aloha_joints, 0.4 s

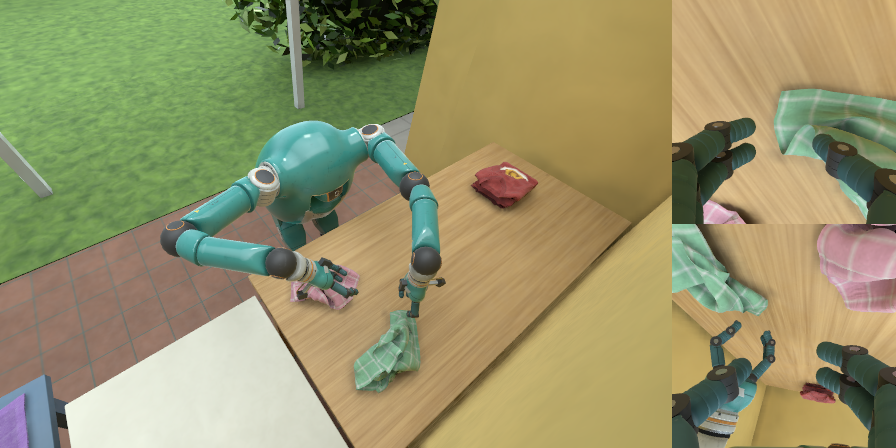R joints 107 95 -61 109 -51 59 35, 527 -188 982, 23 67 -71, -97 7 -25, 52, tips 0 -35 146, 12 34 146, -12 34 146. L joints 129 19 -79 35 -82 95 14, 639 -34 875, -1 0 -100, 86 -51 0, 46, tips 0 32 146, 12 -31 147, -12 -31 147. Torso joints 336. Base. Camera 869 -476 1763, -53 37 -76, 56 83 2
[2.258, 0.329, -1.376, 0.609, -1.438, 1.652, 0.242, 0.36, 0.000, 0.032, 0.146, 0.012, -0.031, 0.147, -0.012, -0.031, 0.147, 1.864, 1.662, -1.057, 1.901, -0.893, 1.022, 0.602, 0.41, 0.000, -0.035, 0.146, 0.012, 0.034, 0.146, -0.012, 0.034, 0.146, 0.336, 0.000, 0.000, 0.000]

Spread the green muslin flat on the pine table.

[2.229, 0.387, -1.377, 0.707, -1.446, 1.621, 0.230, 0.28, 0.000, 0.027, 0.146, 0.012, -0.026, 0.147, -0.012, -0.026, 0.147, 1.864, 1.660, -1.057, 1.898, -0.893, 1.024, 0.599, 0.41, 0.000, -0.035, 0.146, 0.012, 0.034, 0.146, -0.012, 0.034, 0.146, 0.336, 0.000, 0.000, 0.000]
